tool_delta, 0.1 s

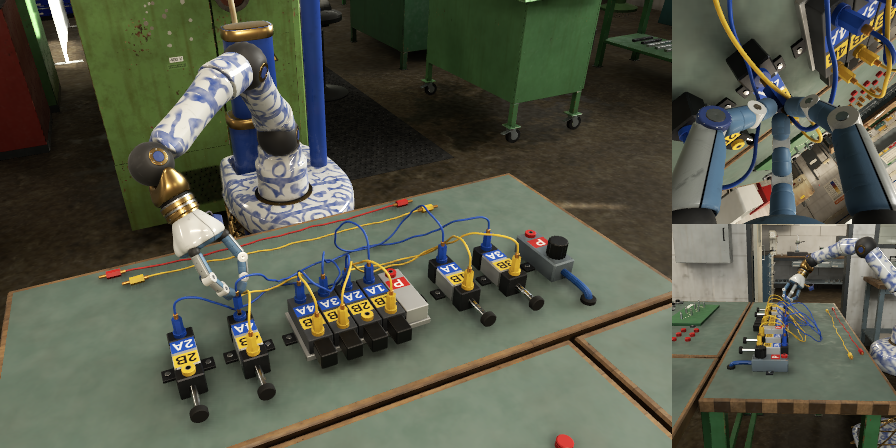R -197 594 747, 49 79 -37, 64 -62 -45, 6, tips 0 -16 146, 12 3 145, -5 -1 142. Base. Camera 701, -2 53 85, 100 3 0

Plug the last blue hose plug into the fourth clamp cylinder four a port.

R501498502500500500494t500500500i487498494m515498490 B500500500
